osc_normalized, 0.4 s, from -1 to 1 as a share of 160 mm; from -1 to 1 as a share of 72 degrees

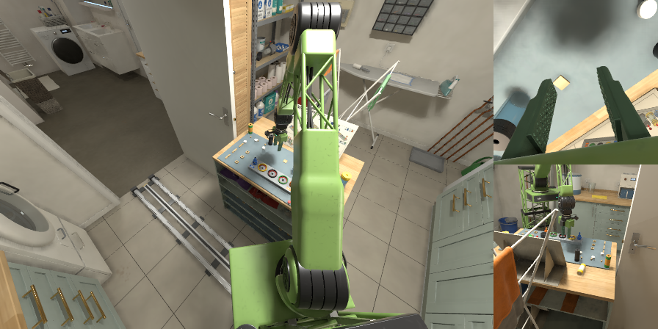R 797 -128 962, -1 0 -100, 98 22 -1, 47. Base. Head -8 50. Camera 16 184 1759, 64 -9 -77, -14 -99 0

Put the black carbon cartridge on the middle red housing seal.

[0.651, -0.006, 0.004, 0.000, 0.000, 0.000, 0.09, 0.000, 0.000, 0.000, 0.000, 0.000]
